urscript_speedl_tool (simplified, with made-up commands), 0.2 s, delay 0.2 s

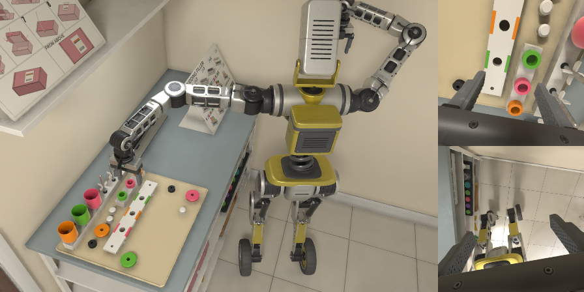R 527 835 1478, 0 100 0, 100 0 3, 110. L -326 1107 940, 0 100 0, -95 0 32, 74. Base. Camera 1250, 1 70 72, 100 -2 0

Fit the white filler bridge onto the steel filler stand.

right: speedl(in_tool([0.000, 0.000, 0.000, 0.00, 0.00, 0.00]), a=5)
right: rq_move(0)
left: speedl(in_tool([0.112, -0.052, 0.098, 0.00, 0.00, 0.00]), a=5)
left: rq_move(84)
set_base([0.000, 0.000, 0.00])
